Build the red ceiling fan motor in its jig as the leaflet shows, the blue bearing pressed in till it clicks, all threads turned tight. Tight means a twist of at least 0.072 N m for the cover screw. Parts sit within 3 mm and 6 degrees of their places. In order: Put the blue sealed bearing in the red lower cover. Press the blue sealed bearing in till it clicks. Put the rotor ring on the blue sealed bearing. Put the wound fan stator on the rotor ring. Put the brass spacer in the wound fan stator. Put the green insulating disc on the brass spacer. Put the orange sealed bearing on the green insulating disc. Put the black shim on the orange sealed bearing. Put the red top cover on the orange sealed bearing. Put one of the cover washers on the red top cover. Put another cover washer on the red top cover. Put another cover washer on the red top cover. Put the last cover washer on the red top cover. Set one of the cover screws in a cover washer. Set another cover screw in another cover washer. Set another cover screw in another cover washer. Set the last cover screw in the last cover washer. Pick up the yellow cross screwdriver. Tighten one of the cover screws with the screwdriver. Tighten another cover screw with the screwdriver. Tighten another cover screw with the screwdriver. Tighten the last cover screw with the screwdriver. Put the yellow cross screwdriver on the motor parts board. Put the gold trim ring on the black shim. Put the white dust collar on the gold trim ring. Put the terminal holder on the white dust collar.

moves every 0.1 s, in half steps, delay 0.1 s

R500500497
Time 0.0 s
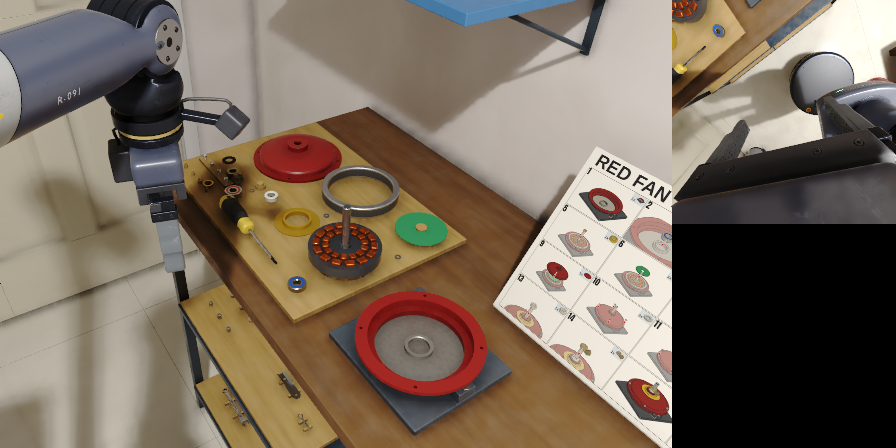C538 R455610381501600500530500405110e424537303

B501503501
R501498499 B502509504
B504519508
B506529512
B508538516
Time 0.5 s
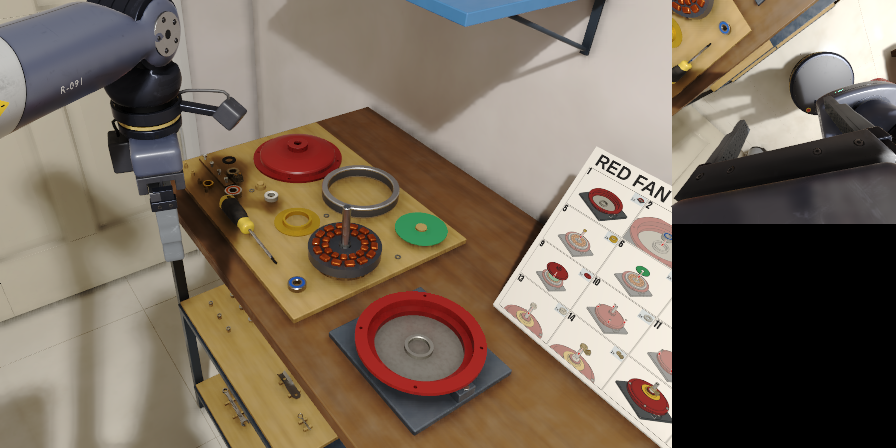C538 R453609387501600500532500405110e424537308

B509545519
B510551522
B511557524
B512562526
B512564528
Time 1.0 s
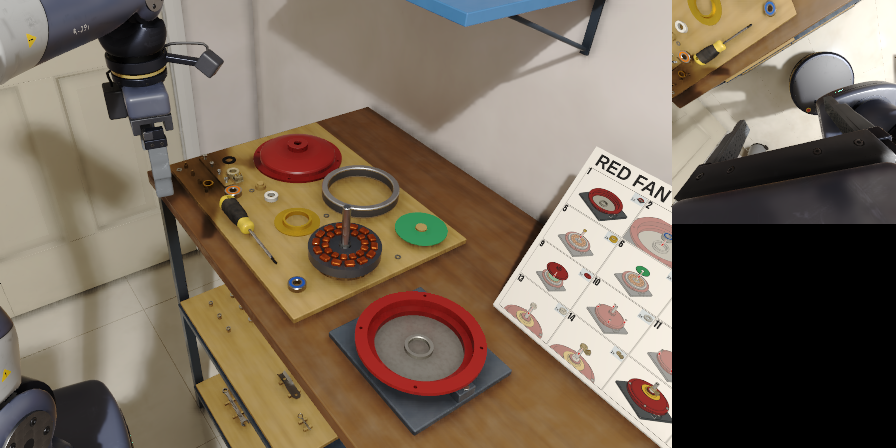C538 R440610423501600500540500408110e418537342

B513566529
B513567529
B513566528
B512563527
B511559525
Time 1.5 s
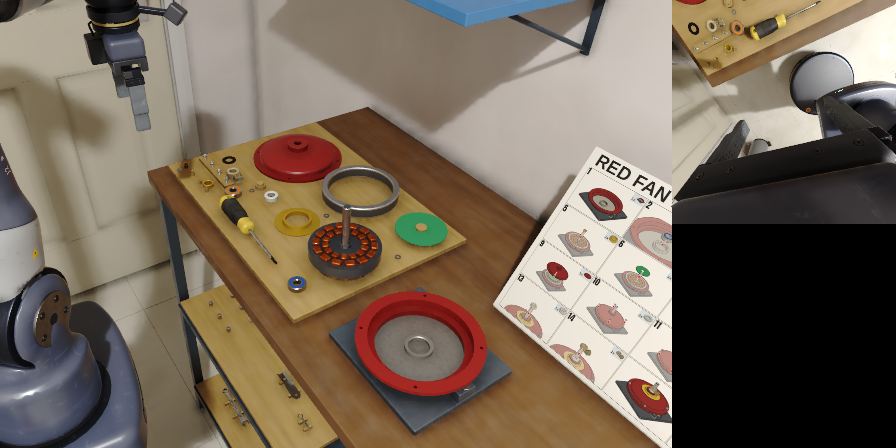C538 R420610462501600500550499413110e407537379

B511555523
B510548520
B508541518
B506532514
B505524510
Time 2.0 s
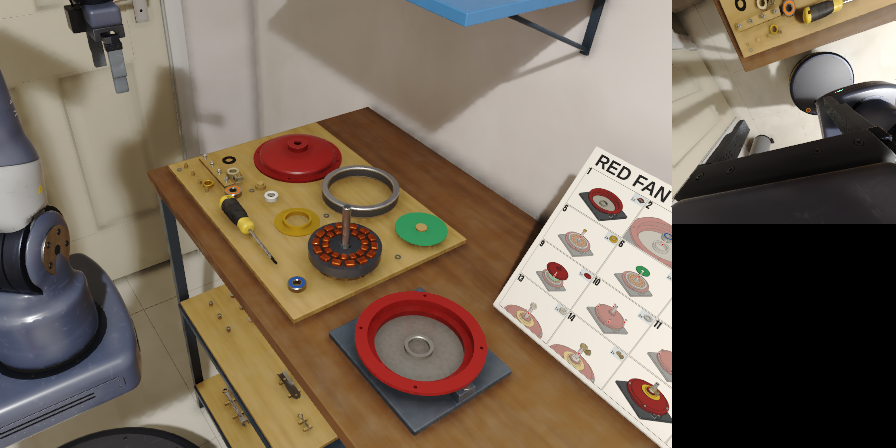C538 R406610486501600500556499417110e399537400

B504515506
hold
hold
hold
hold
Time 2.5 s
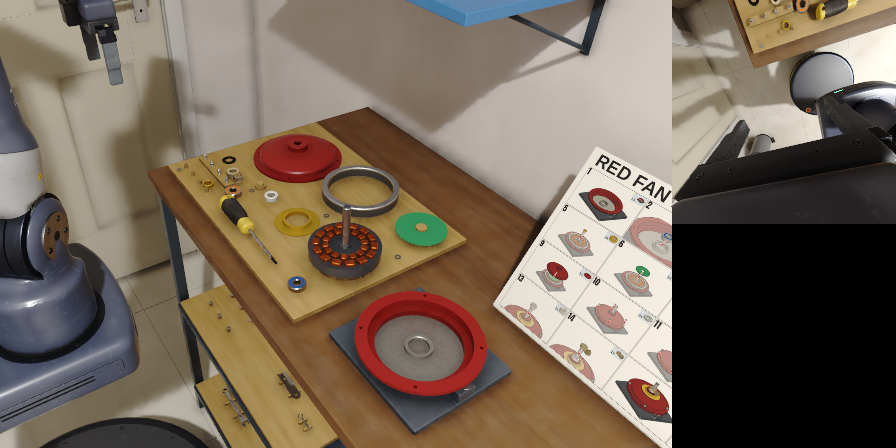C538 R402609491501600500557500418110e396537407

R500500500
hold
hold
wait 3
R505480496
R513460489500502500500
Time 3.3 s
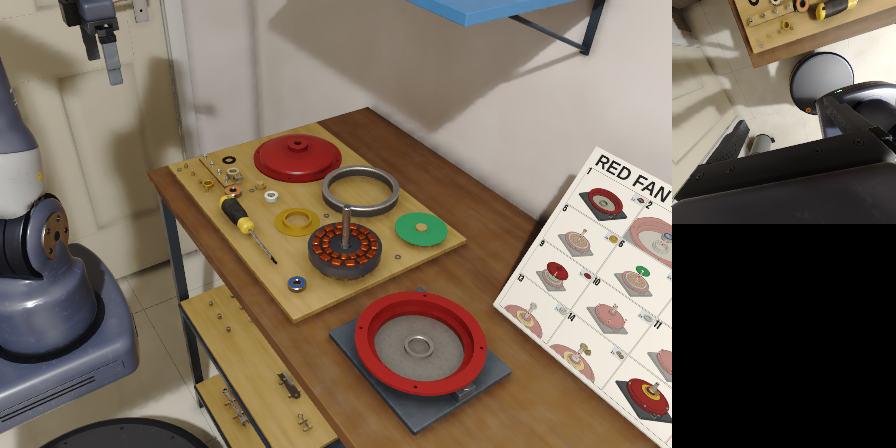C538 R403608491501600500557500418110e396537407

R537448471500504500500
R562446455500506500460
R582458441500508500460
R593476431500512500460
R599494428500514500460
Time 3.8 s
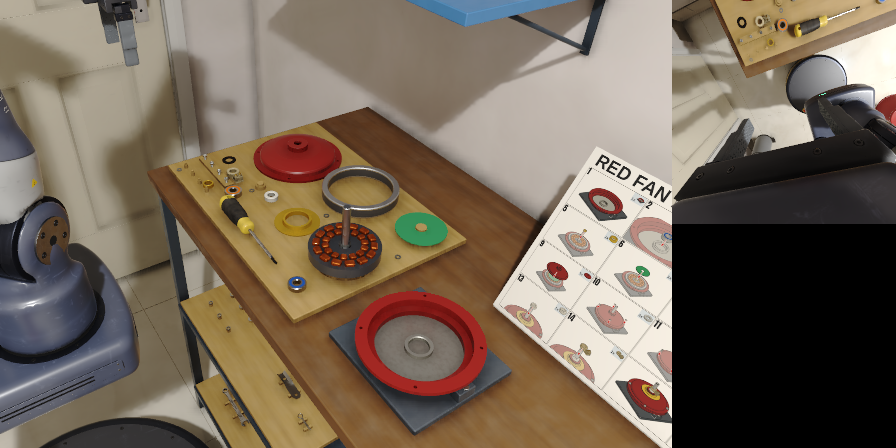C538 R417597480500600500552500415091e395537400

R599506428500514500460
R597516429499516498468
R597524429499520498500
R595534430499522498500
R596542432499522498500
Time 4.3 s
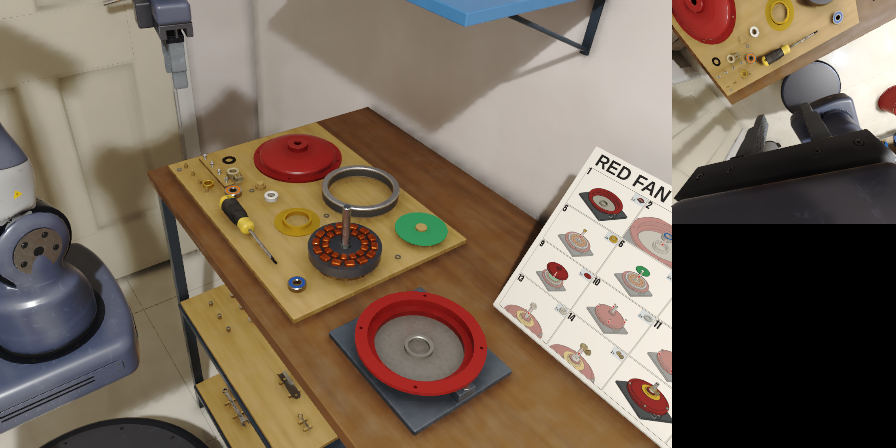C538 R443600461500600501538501407046e390537395

R592550434497524499500
R589556435497524499500
R584564440499522498500
R582572441499522498500
R575580444500522500500
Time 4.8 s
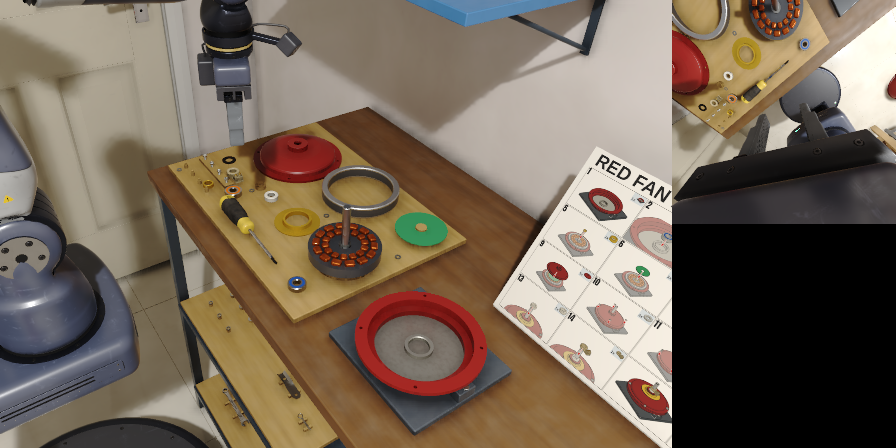C538 R469617442500600500515500401046e398537403

R569586449500520500500
R562594455499516498500
R555602458499514498500
R544608466499514498500
R536612474499512498500
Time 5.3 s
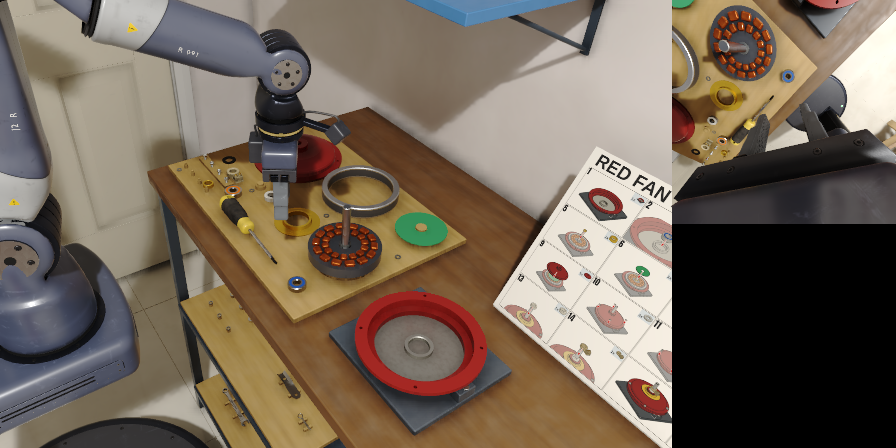C538 R484640431499600501501501400046e413539407

R526612481499508498500
R515604486499506498500
R507582492
R503556496
R499526498
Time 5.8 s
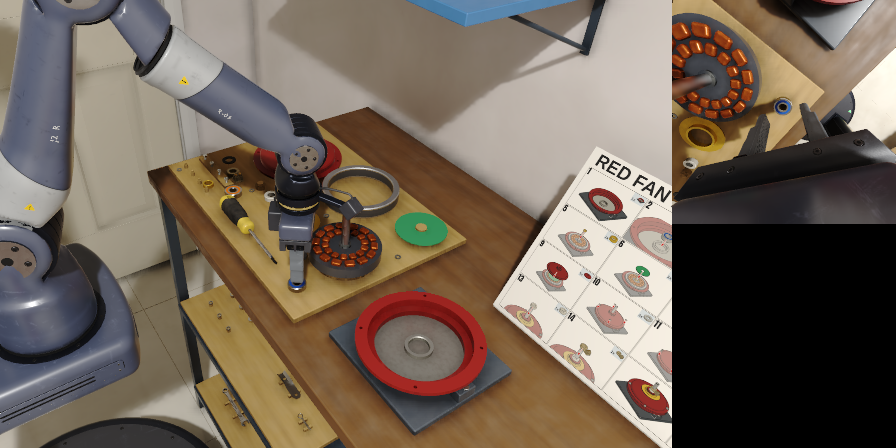C538 R490667428500600500495500400046e434546412

hold
hold
R498500501
hold
hold
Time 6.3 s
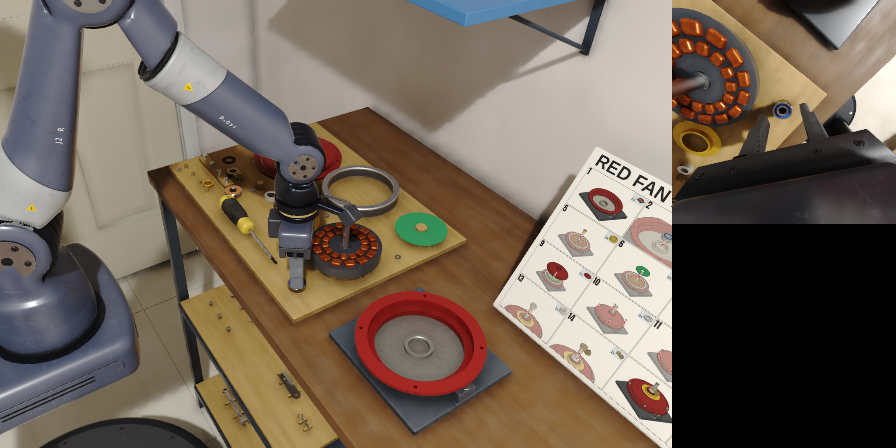C538 R489668428500600500495500400046e435547412

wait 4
R498514501
R497528504
R497530504
R498524501
R497514499
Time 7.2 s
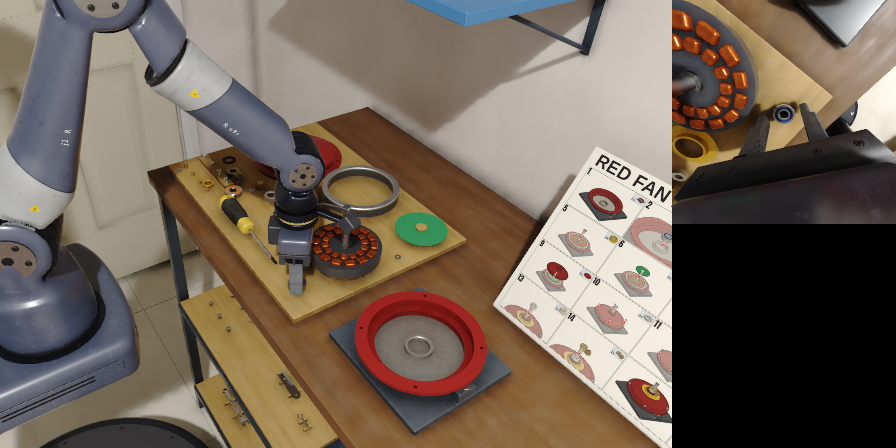C538 R489673428500600500495500400046e438549414

hold
hold
hold
hold
R500500500500500500495
hold
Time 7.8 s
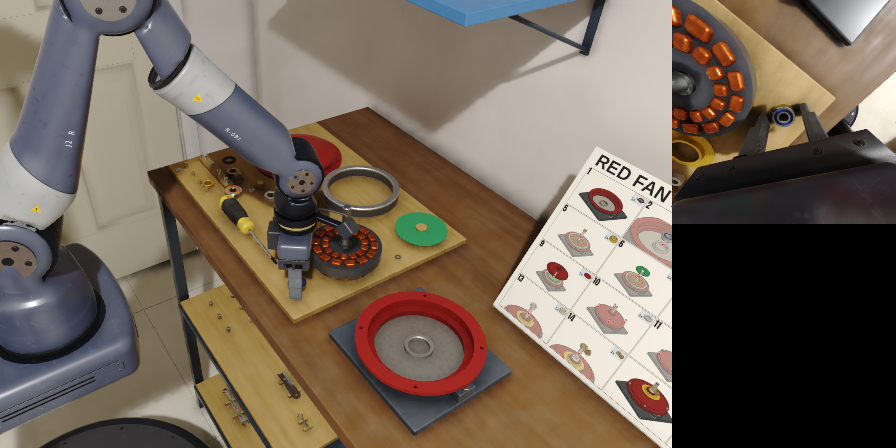C538 R489675428500600500495500400043e439549414

R499498498500500500495
R499498498500500500495
R499500498500500500495
R500500500500500500495
R500500500500500500495
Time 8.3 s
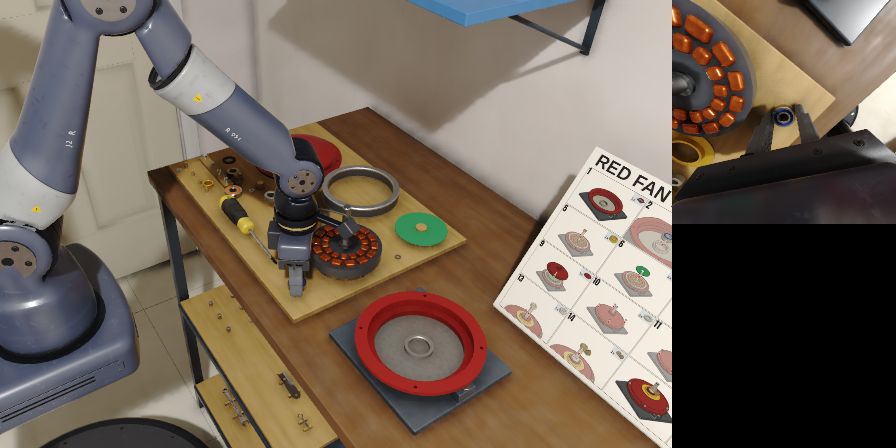C538 R489675428500600500495500400031e439549414

R499500498500500500495
hold
R499498498500500500495
hold
R500500500500500500504
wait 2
R499478498500502500500
R501454497500504500500
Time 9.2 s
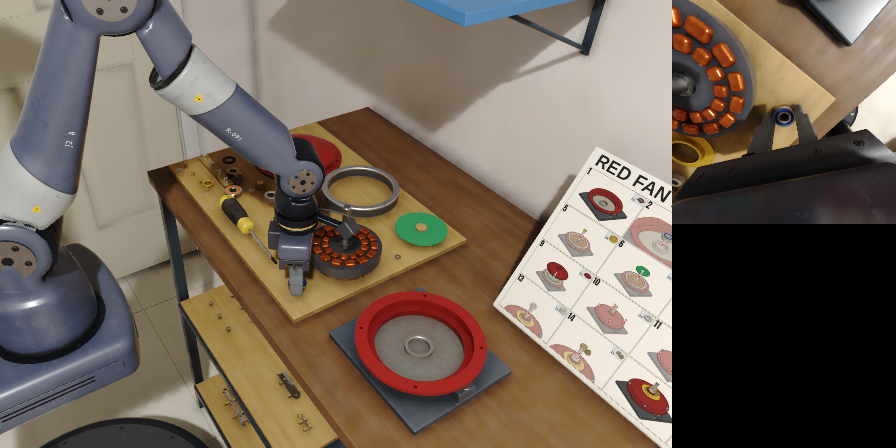C538 R489675428500600500495500400030e439549414

R514424491500510500500
R529404482500518500500
R553410463501526502500
R577432448501534502500
R595466435500542500500
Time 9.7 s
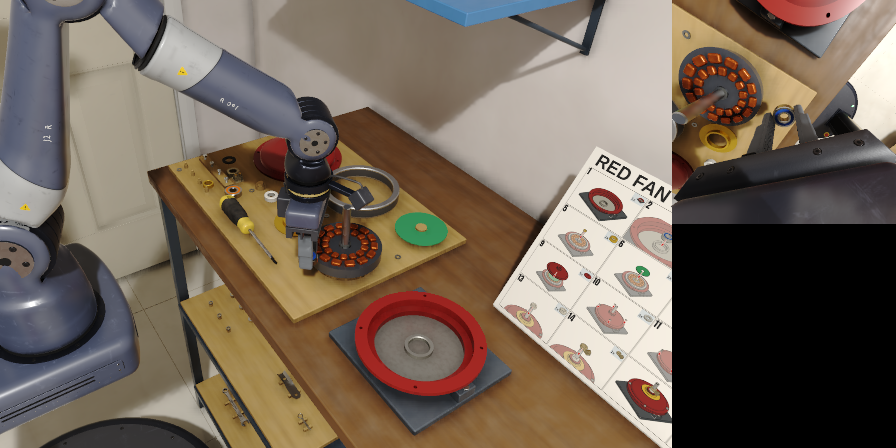C538 R498653422500600501479500402030e432545408

R600494432499544498500
R602516431499542498500
R602530431500538500500
R597540434500530500500
R586544439499520498500
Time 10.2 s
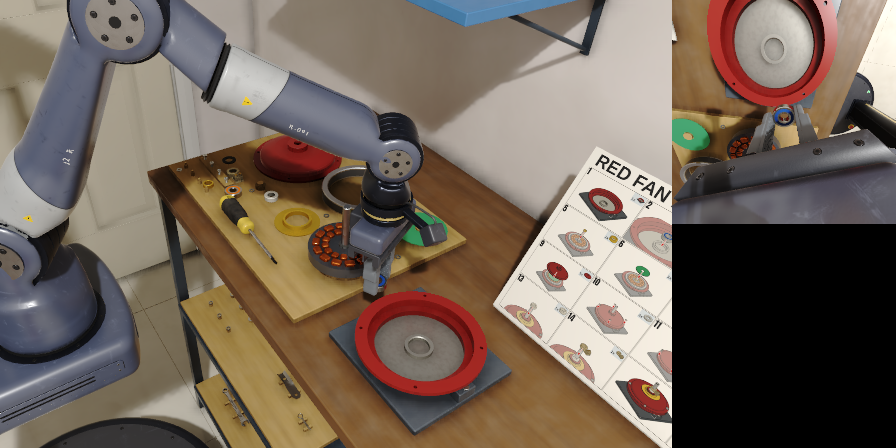C538 R525655404499600501444500417030e453558402

R564538454499512498500
R542526471
R520512486
hold
hold
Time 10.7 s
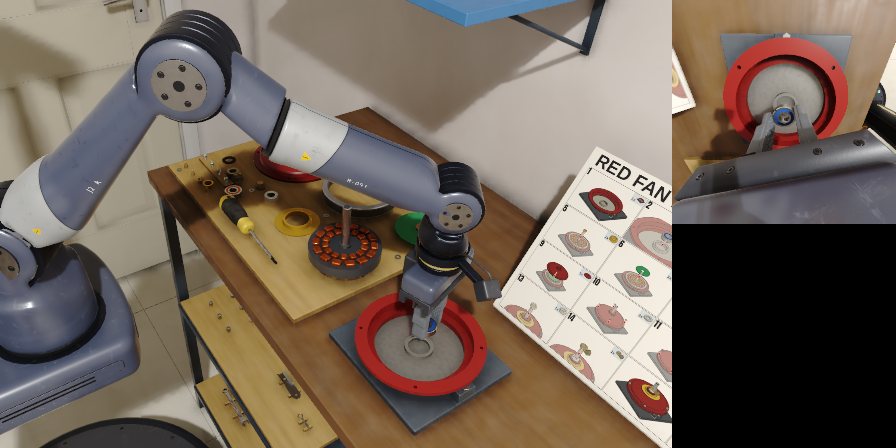C538 R538662395499600501437500422030e462566398

hold
hold
hold
R496498502
hold
hold
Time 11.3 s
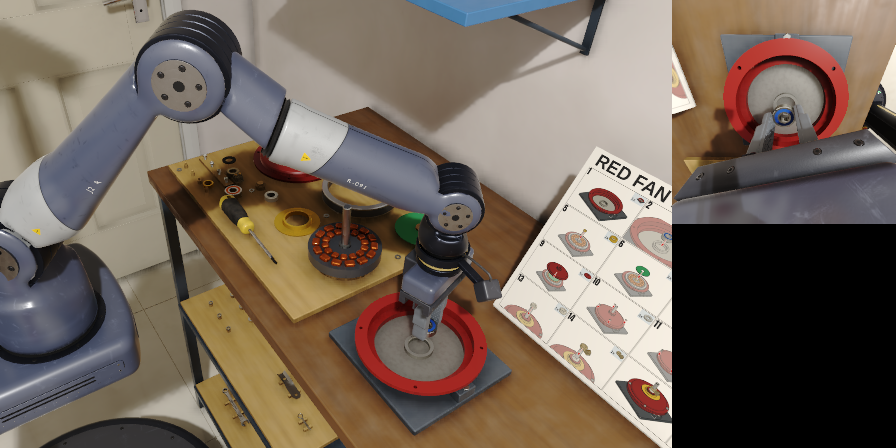C538 R538662395500600501438500422030e462566398

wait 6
R494514501
R490530503
R491538504
R496536502
R497530499
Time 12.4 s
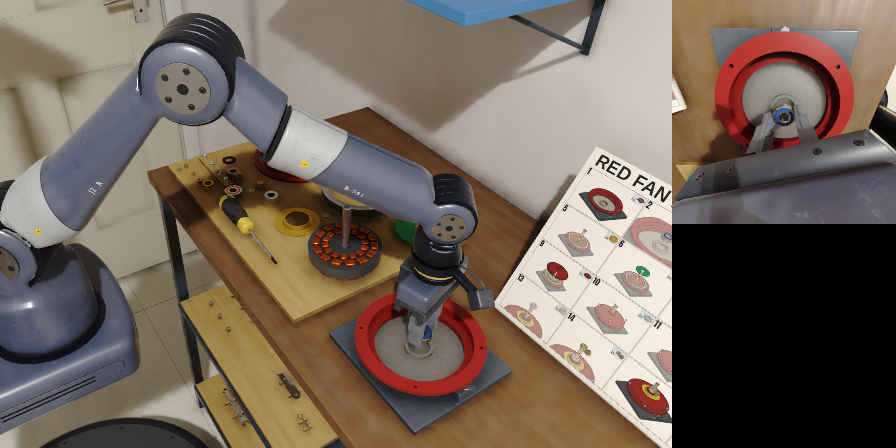C538 R536668396500600501438500422030e463567399

R497522499
hold
R498502501
hold
hold
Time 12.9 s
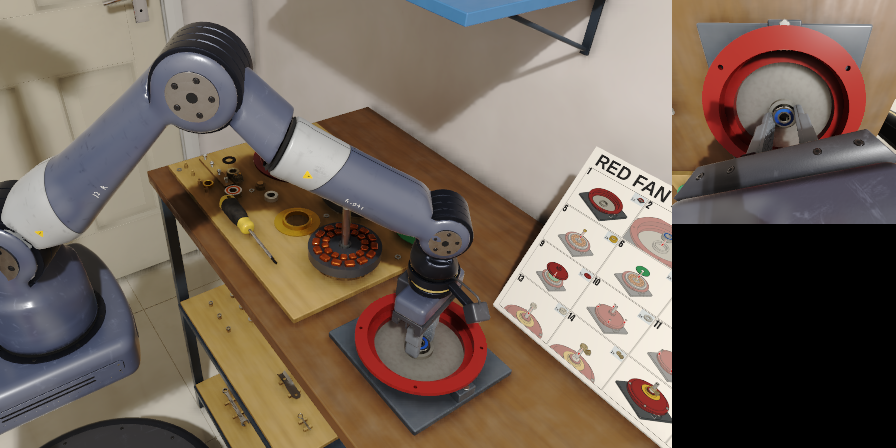C538 R536673396500600500438500422030e465569399

R497500499500500500510
hold
hold
hold
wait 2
R500490500
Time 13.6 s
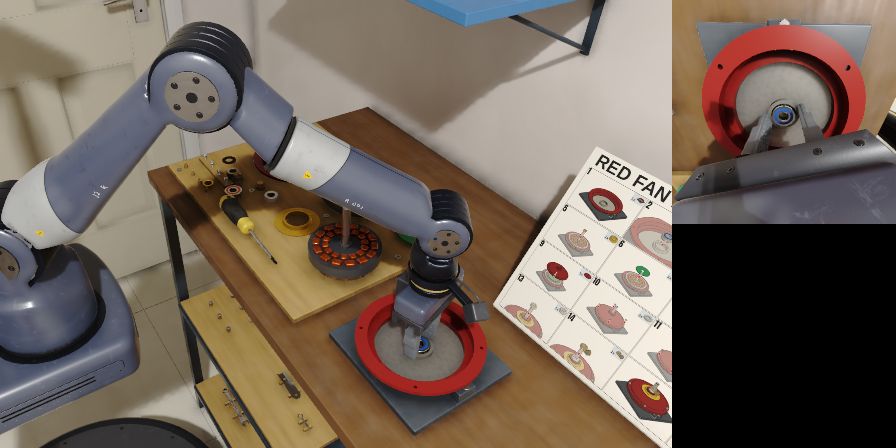C538 R536673396500600500438500422040e465569399

R500480500
R500482500
hold
hold
R497498499500500500469
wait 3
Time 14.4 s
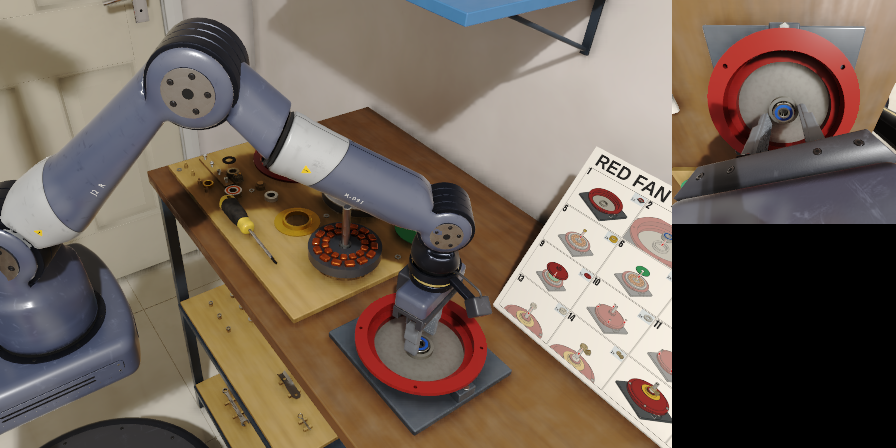C538 R536670395500600500438500422040e464568399

hold
hold
hold
hold
hold
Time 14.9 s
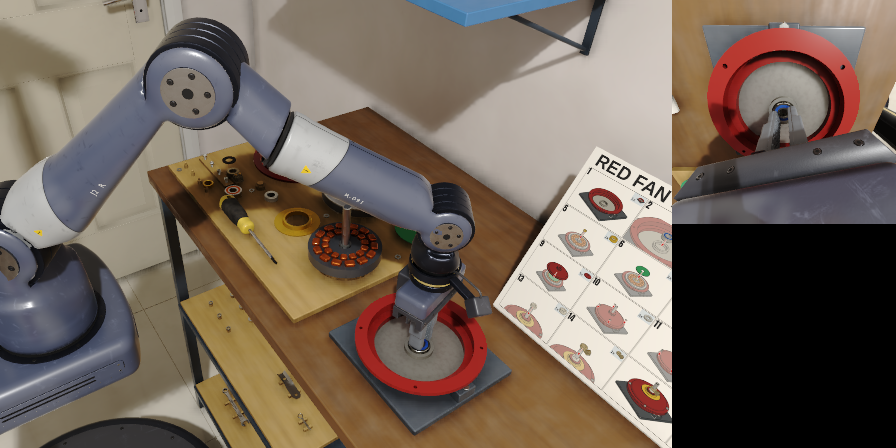C538 R536670395500600500438500422008e464568399

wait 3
R500506500
R500512500
R498510501
hold
hold
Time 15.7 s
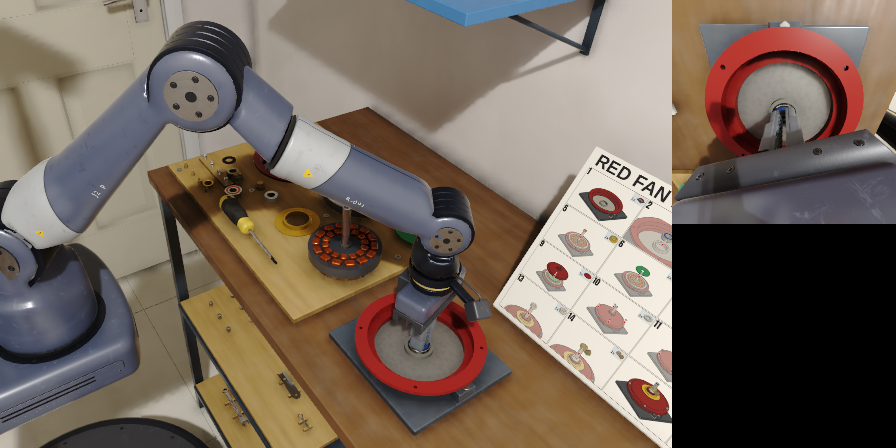C538 R536672396500600500438500422008e465569399

R497508499
R497514499
R497518499
R497524499
hold
hold
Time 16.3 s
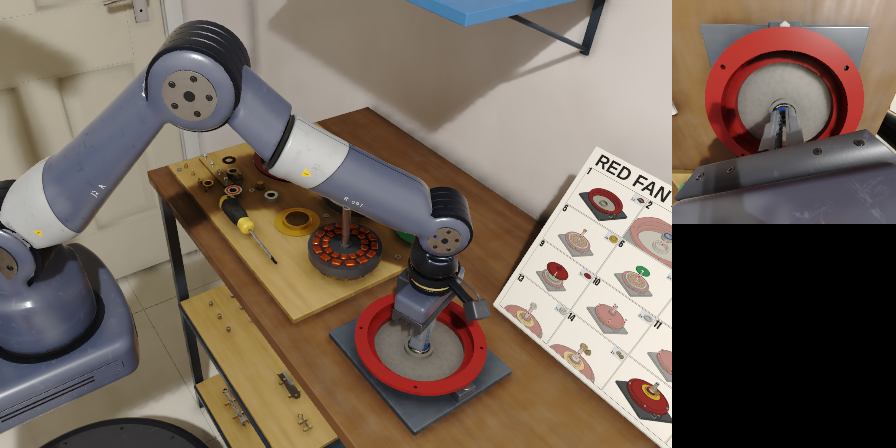C538 R537672396500600500438500422008e465569399

R497534499
R497540499
R497540499
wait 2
R497532499
R497522499
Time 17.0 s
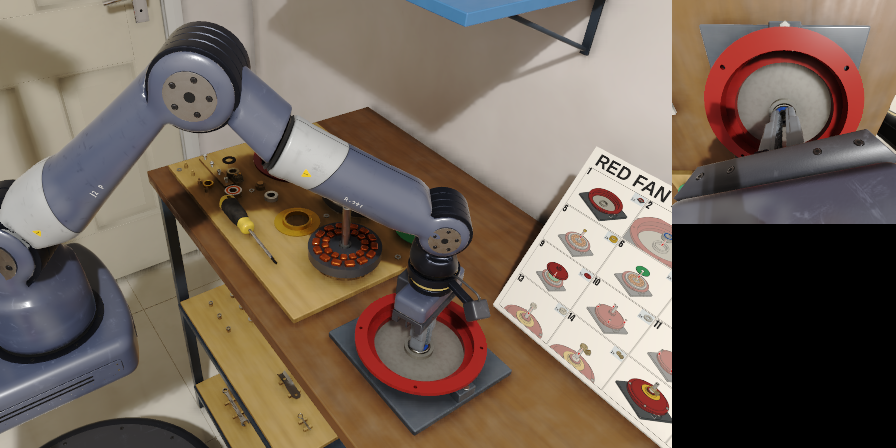C538 R537672395500600500438500422009e465569399

R497512499
R497504499
R497502499
hold
hold
R498482501
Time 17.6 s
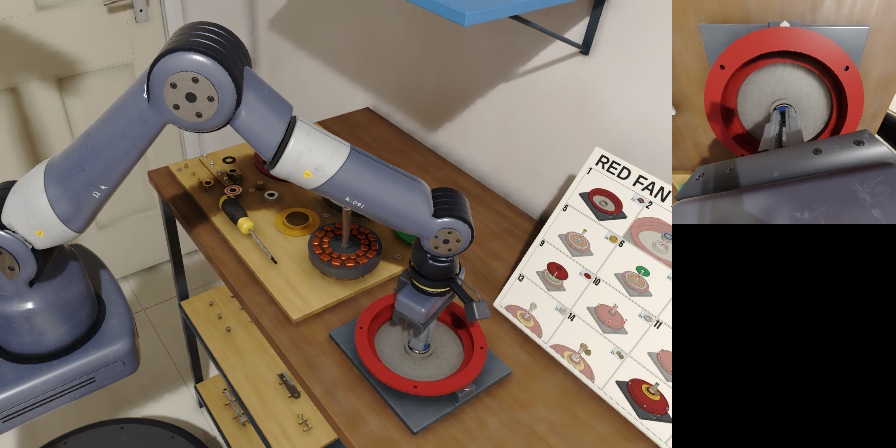C538 R536672395500600500438500422008e465569399

R496460502
R493430508
R483412519500500500522
R466406541
R451418559
